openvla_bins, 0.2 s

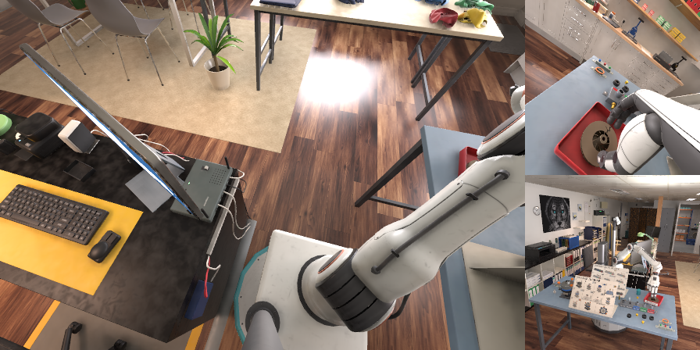R 830 -40 715, 1 50 87, 93 31 -18, 61, tips 22 23 177, 33 106 178, 9 106 178, -14 57 94, -30 56 84. Base. Head 15 60. Camera 669, 0 -50 -87

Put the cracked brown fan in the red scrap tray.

123 117 108 128 128 128 113 128 129 128 128 128 128 128 128 128 128 128 128 128 128 128 128 128 128 128 128
